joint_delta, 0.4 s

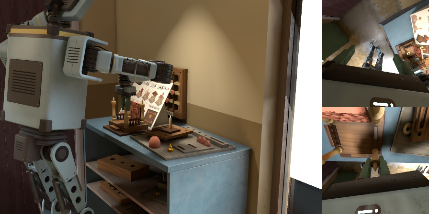R joints 84 42 -88 122 76 -89 86, 350 -152 143, 1 0 -100, -10 -99 0, 23. L joints 126 62 -85 118 116 -108 88, 334 294 420, 0 0 -100, 46 -89 0, 110. Torso joints 511. Base. Camera -1262 -1600 610, 78 59 -21, 60 -80 0

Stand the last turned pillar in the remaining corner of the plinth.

R484500489491482512495477 L503498501498501499501500 T499
